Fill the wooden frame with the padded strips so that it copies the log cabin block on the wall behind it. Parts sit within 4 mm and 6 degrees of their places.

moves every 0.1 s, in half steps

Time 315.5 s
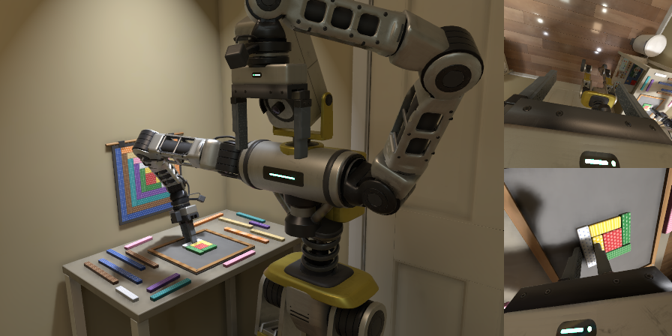C512 R440651622524594477568467435024e420553579 L503530416500600500428500570110e572497422

R500480500
R496462495500502500505
R486468469501516502500
R475484439503532503500
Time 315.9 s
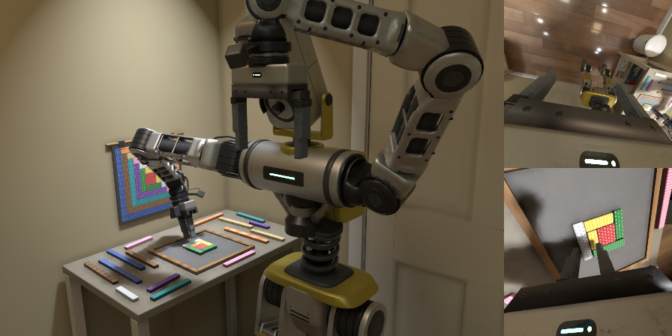C512 R440646621523594477567467433029e418551574 L503530416500600500428500570110e572497422

R460492408506548504500
R449494385508562504500e480456422
R447498374508566504500
R447500374510566503500
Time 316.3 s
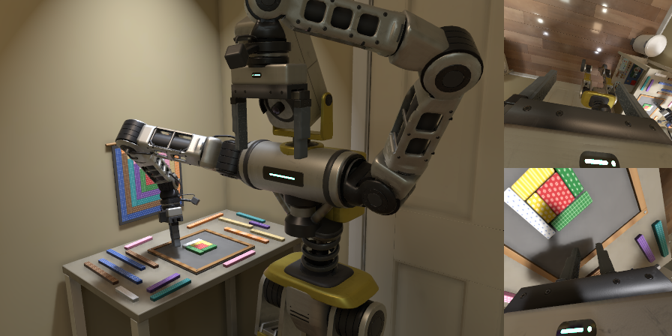C512 R429644596509596475532474409029e413542558 L503530416500600500428500570110e572498422

R447502374509568501500
R448502376509568501500
R449504378508568499500e516456411
R449504378508568499500
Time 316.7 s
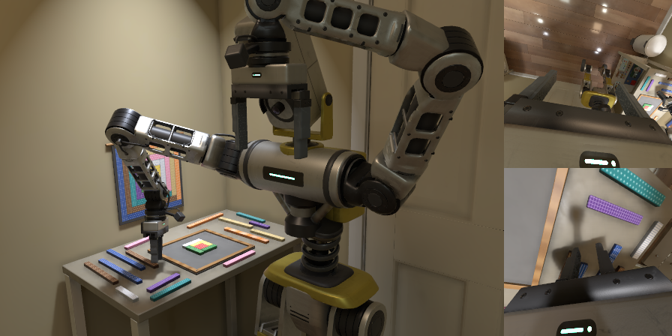C512 R418645569497598481483481403029e415533537 L503530416500600500428500570110e572498422

R449506378509566497500
R452510381509566495500
R457512396507558495500
R465512417505546496500
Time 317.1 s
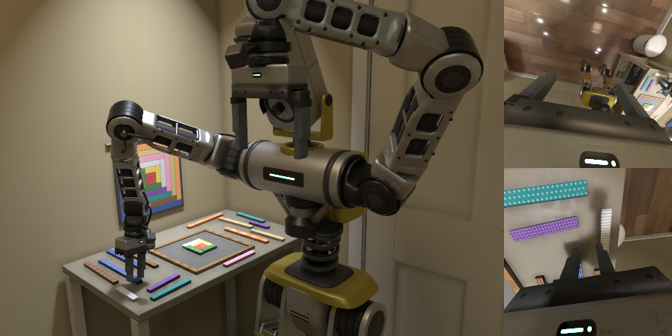C512 R408646544493599491440488421029e421528518 L503530416500600500428500570110e572498422

R479510448502528499500
R491506476500512500500
hold
hold
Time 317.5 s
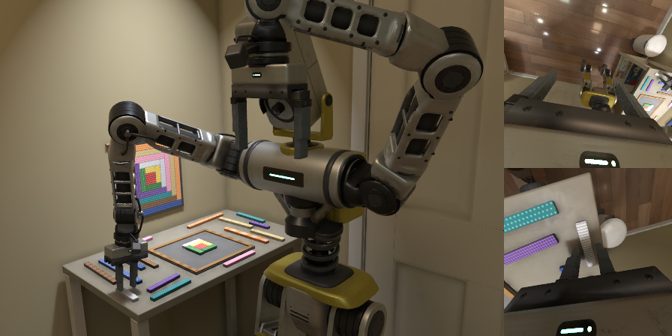C512 R405648537493599493430490429029e423528514 L503530416500600500428500570110e572498422

hold
hold
R500512500
R501526502e491526493
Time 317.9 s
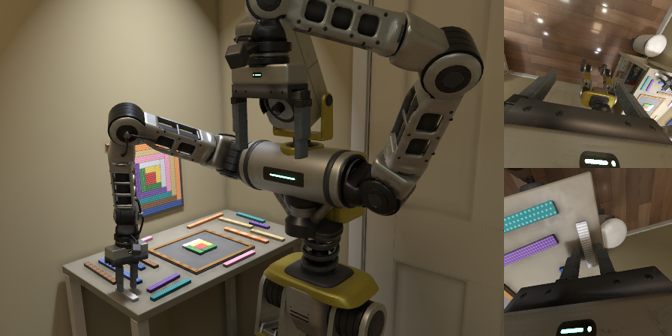C512 R405650537493599493430490429029e422529514 L504530416500600500428500570110e572498422

R501524502e494530485
R500512500e500520483
R500504500e504514482
Re504512482
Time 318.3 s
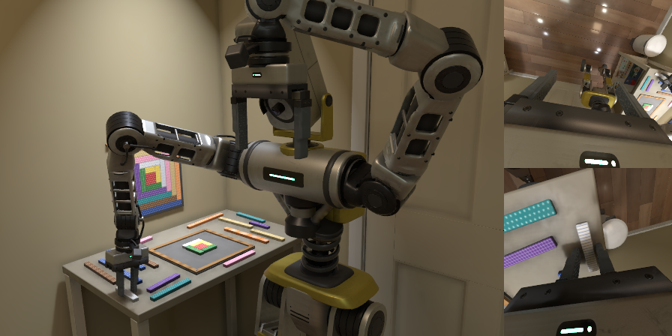C512 R405652537493599493430489429029e422534510 L503530416500600500428500570110e572498422

hold
hold
hold
R500500500500500500470
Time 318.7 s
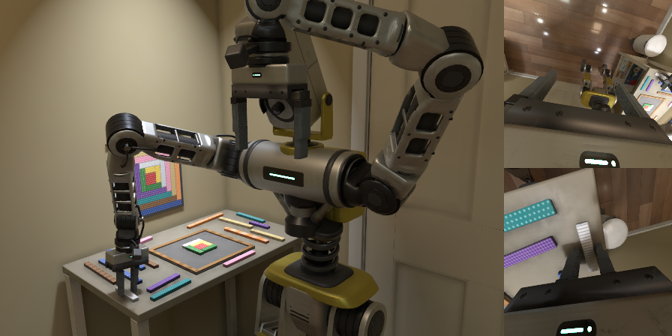C512 R405652537493599493430490429027e422534509 L503530416500600500428500570110e572498422

hold
hold
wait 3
R500480500
R501460504
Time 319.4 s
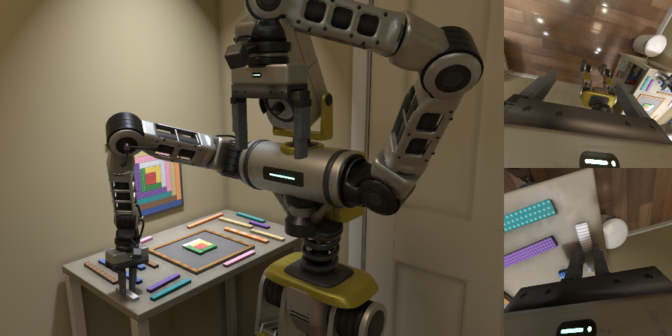C512 R405651537493599493430489429018e423533509 L503530416500600500428500570110e572498422

R515464524498500501500
R532480552497500503500
R549490582495500504500
R561492601495500504500
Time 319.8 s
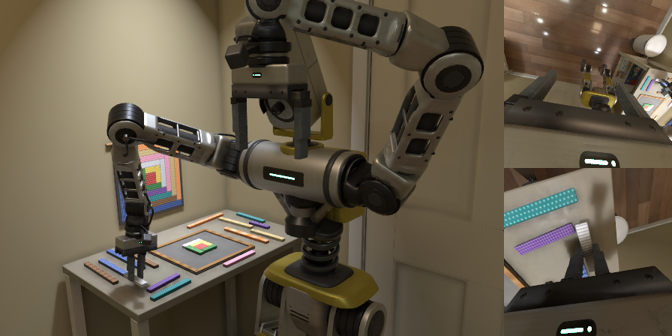C512 R410645545491599491430487429018e421529515 L503530416500600500428500570110e572498422

R566494610494500507500
R567496612494498507500
R567498612496498506500
R567498612496498506500
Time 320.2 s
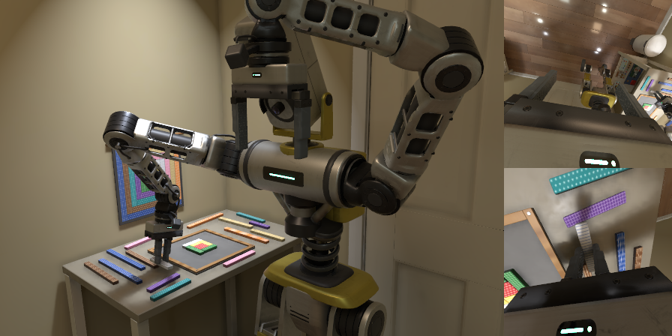C512 R426644572486598486431480430018e414537535 L503530416500600500428500570110e572498422

R566498610494500507500
R567500612493500505500
R567500612495498504500
R567500612496498506500
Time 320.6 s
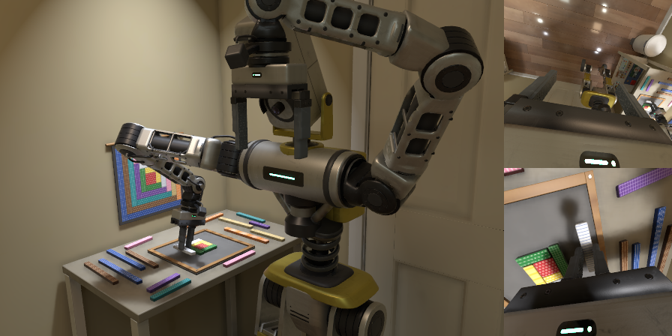C512 R440644596482597481433474430018e414547562 L503530416500600500428500570110e572498421

R568502609494500507500
R567506607494500507500
R559508596496500506500
R547510576497500503500
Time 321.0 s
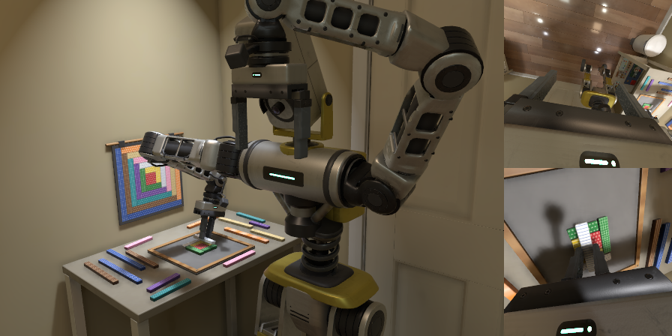C512 R454645619478595476435467431018e424556586 L504530416500600500428500570110e572498422

R528508547
R512504521
hold
hold
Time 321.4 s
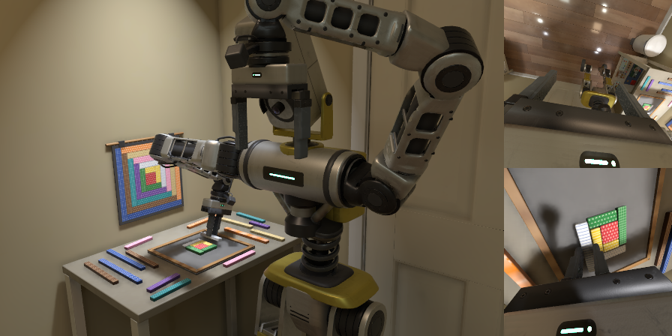C512 R458646625477594476435467432018e429558592 L503530416500600500428500570110e572498421

hold
R499514498
R499526498
R496522495
